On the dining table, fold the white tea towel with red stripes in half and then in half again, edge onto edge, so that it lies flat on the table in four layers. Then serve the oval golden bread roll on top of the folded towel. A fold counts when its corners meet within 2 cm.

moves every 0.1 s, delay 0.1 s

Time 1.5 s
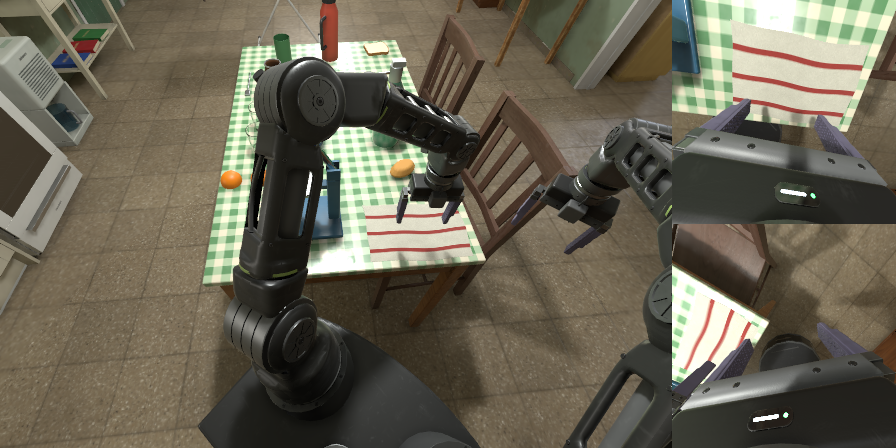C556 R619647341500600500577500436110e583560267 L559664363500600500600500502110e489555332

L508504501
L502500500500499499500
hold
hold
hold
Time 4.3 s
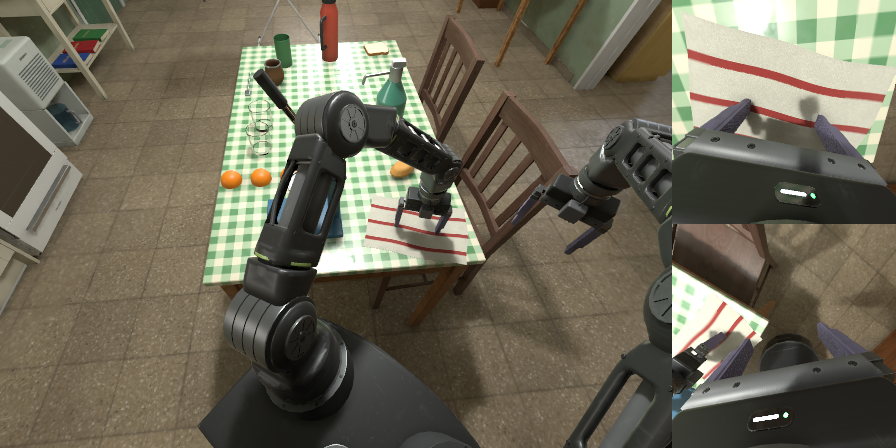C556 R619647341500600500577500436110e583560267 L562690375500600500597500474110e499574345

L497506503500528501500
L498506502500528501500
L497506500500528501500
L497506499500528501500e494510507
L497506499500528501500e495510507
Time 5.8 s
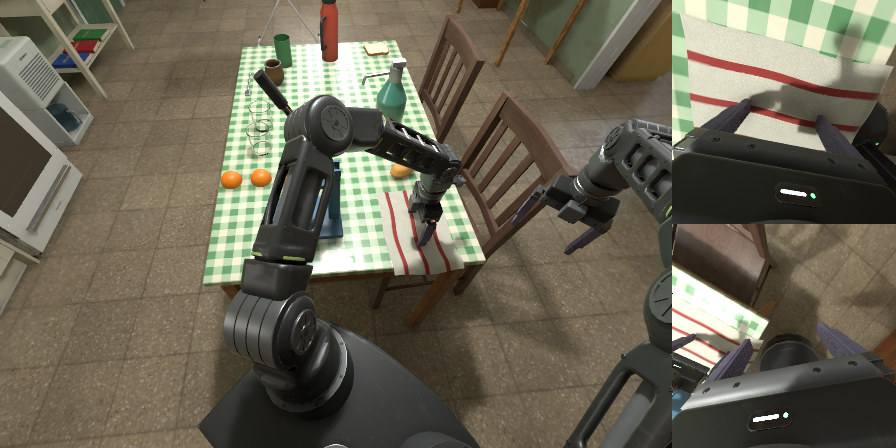C556 R619647341500600500577500436110e583560267 L562690375500600500509500400110e493579349

hold
hold
L498494495
L499482490502501500490
L504474482510501500487
L507475473519500502473e511466476
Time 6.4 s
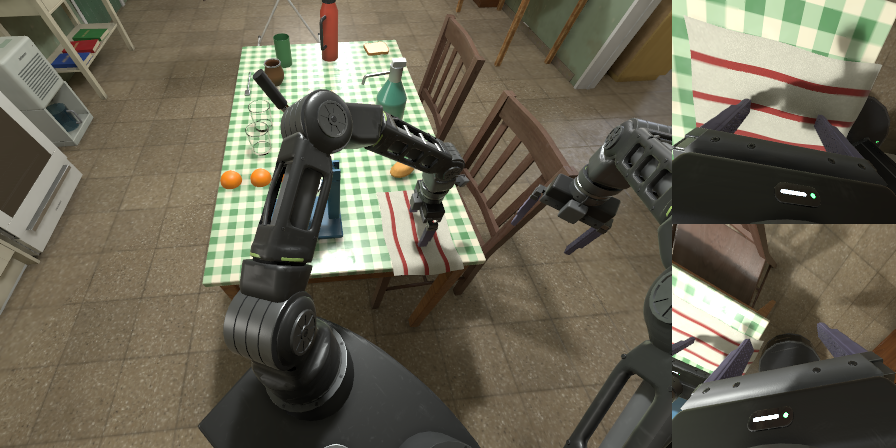C556 R619647341500600500577500436110e583560266 L562685372500600503508503400110e492576347

L510479466524499503500
L511484463525499503475
L511490463525499502500
L510495465525499502487
L509499464526499502500
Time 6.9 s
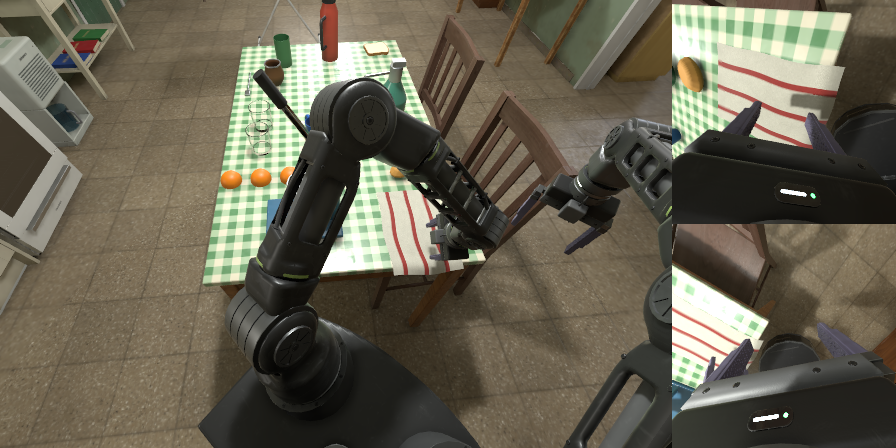C556 R619647341500600500577500436110e583560267 L567677353495588547508547412072e505561332

L509502463526500502496e559512457
L509506466526500502500e562518444
L508510472525499502500e558527437
L504516483521499501500e546532444
L501518494516500501500e532532458
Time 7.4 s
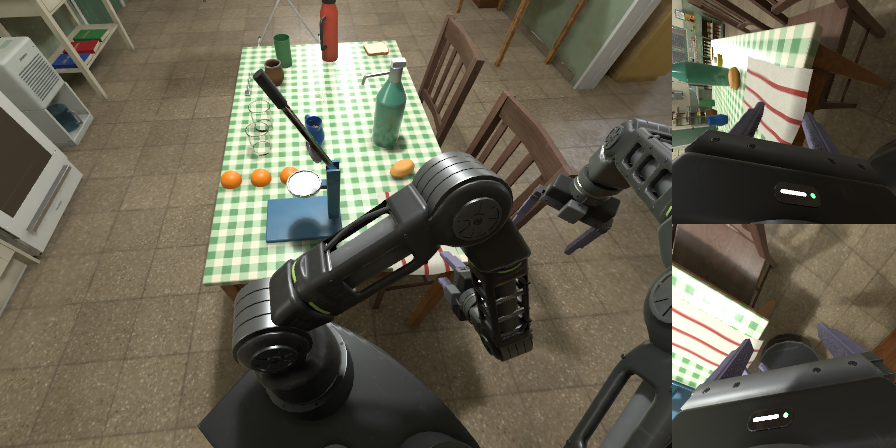C556 R619647341500600500577500436110e583560267 L572681337492556582505583444066e536569306

L499512499509501501500e517520477
L499504499e505507493
hold
hold
L499509505e503505496
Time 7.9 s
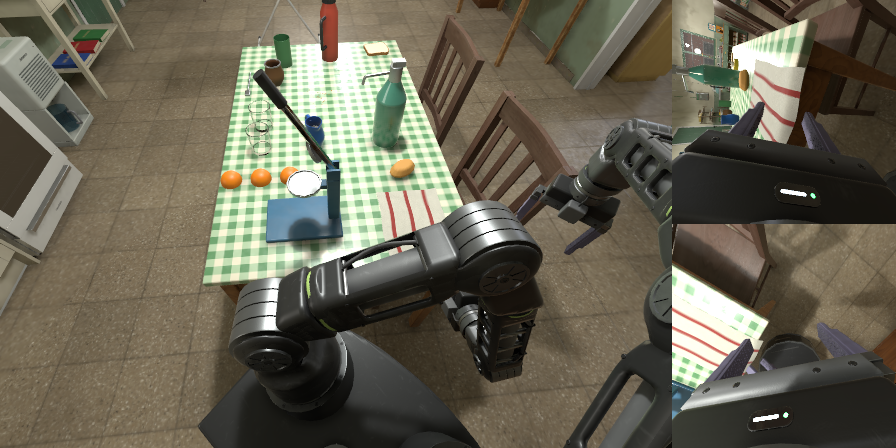C556 R619647341500600500577500436110e583560267 L572685336492546588504589454066e545578294

L498517511e506510490
L498513516e505507491
L497505520e502502493
L497496518e498494493
L498488513e495488492
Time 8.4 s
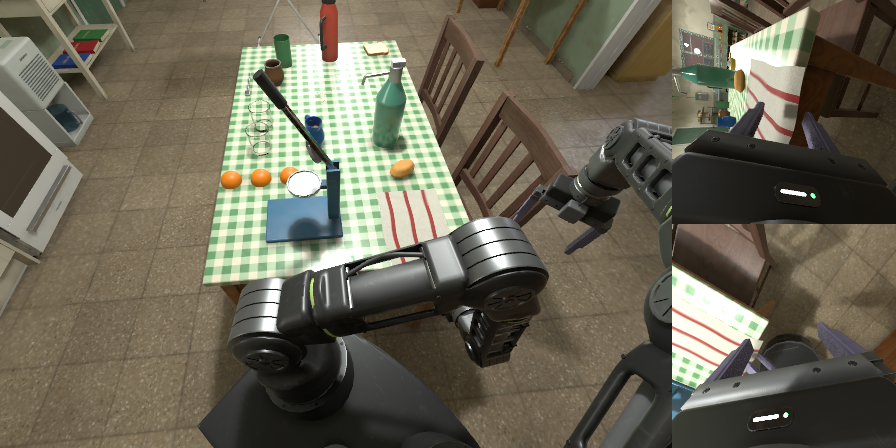C556 R619647341500600500577500436110e583560267 L571691344492546588504589454066e547580290

L499482507e493485495
L499482502
L498489500500499500500
L499496500
hold
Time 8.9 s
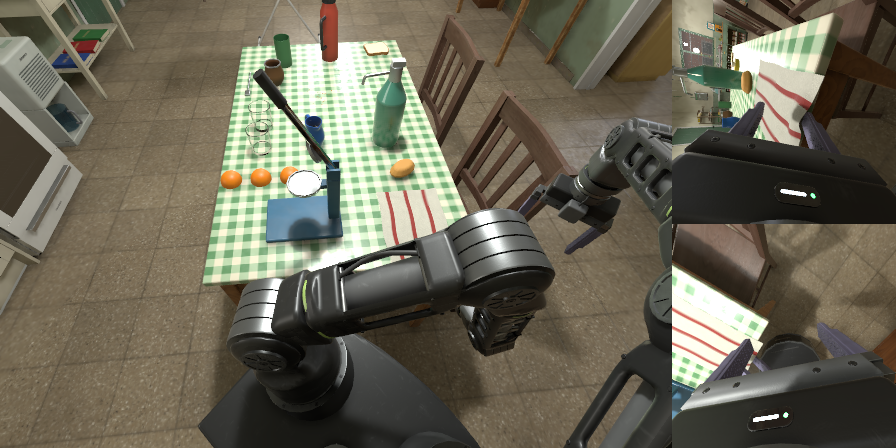C556 R619647341500600500577500436110e583560267 L571683347491547588504588453066e544574288

hold
L499499500500500500460
L499499500500500500460
L499499500500500500460
L500500499500500500460
L500500499500500500460
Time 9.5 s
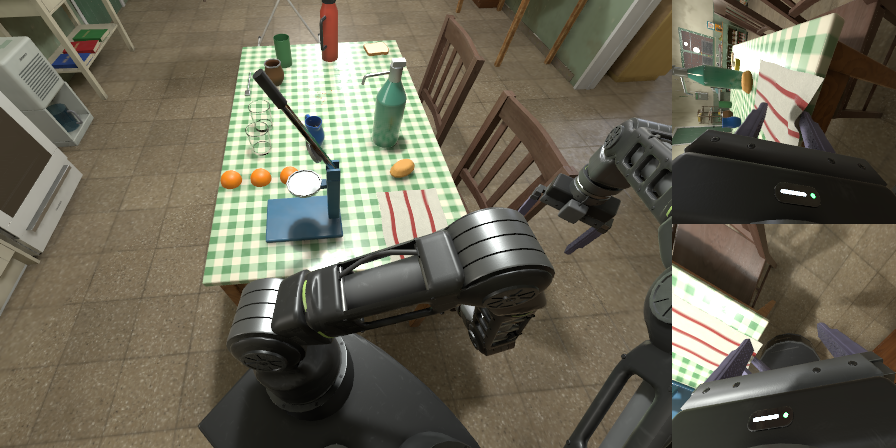C556 R619647341500600500577500436110e583560267 L571683347491547588504588453052e544574288

L499499500500500500460
L499499500500500499466
hold
hold
hold
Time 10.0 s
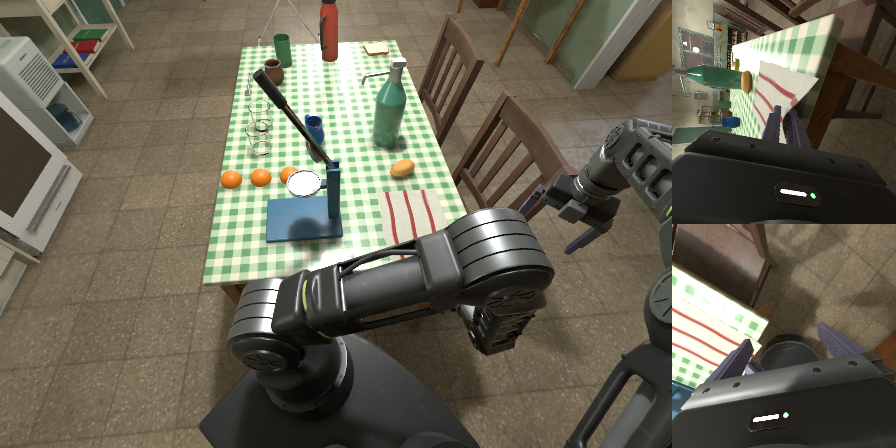C556 R619647341500600500577500436110e583560267 L571683347491547588505588453009e544574288

hold
hold
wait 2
L499500501493500500500
L499501502485500499500
L498503503478500498500
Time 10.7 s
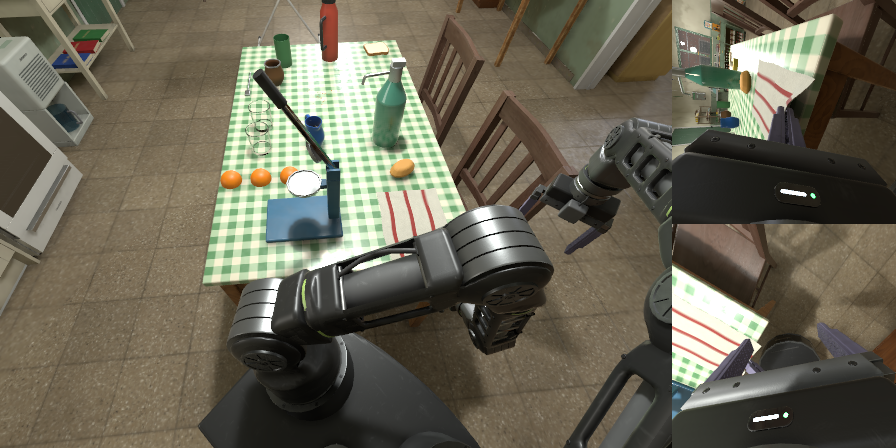C556 R619647341500600500577500436110e583560267 L571683347491550586505586450002e542572290

L498504503473500498500
L498503502471500497500
L499502502470500497500
L499501501470500497500
L499500501471500497500
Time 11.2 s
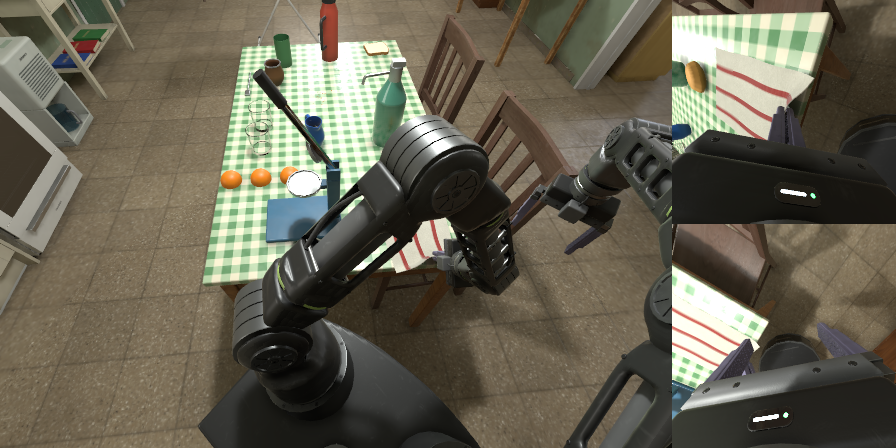C556 R619647341500600500577500436110e583560267 L571685348494585552508552415002e525559311

L499499500471500497500
L500496501472500497500
L499488508479500498500
L498480516487500499500
L497479525
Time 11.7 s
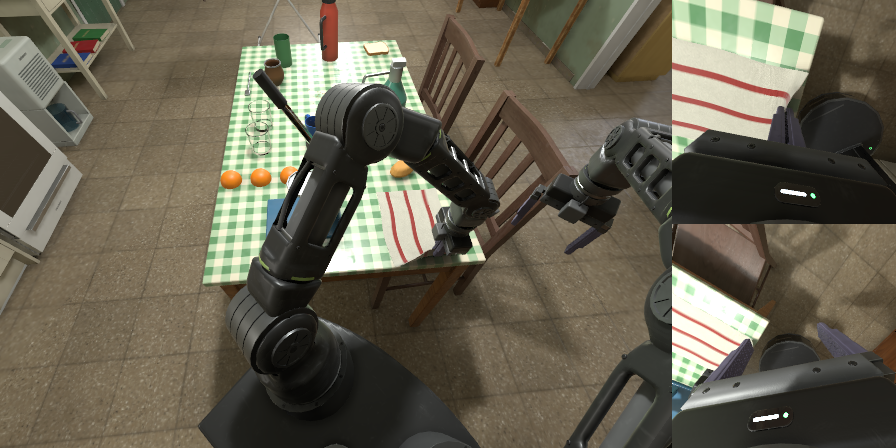C556 R619647341500600500577500436110e583560266 L571683351500600506509506401002e506562332

L496482534498500500500
L496488539
L496494541
L496498543
L496500542
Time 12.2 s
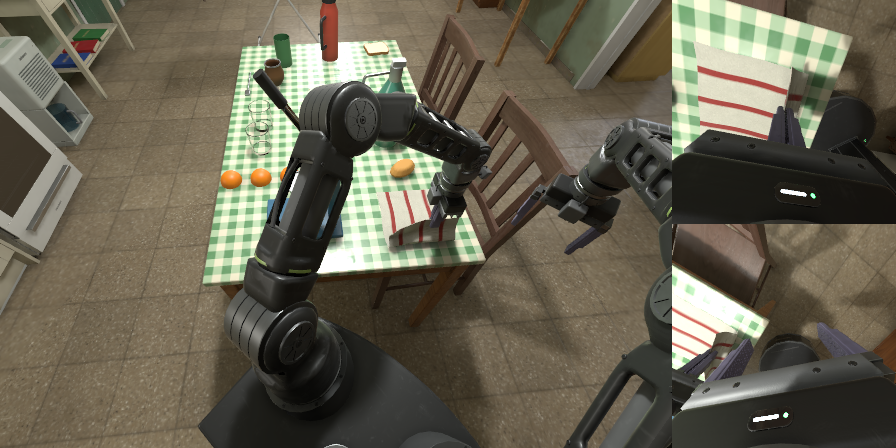C556 R619647341500600500577500436110e583560266 L569674370500600500509500400002e502566338

L495502542
L495504542
L496510540
L496516537
L497518528
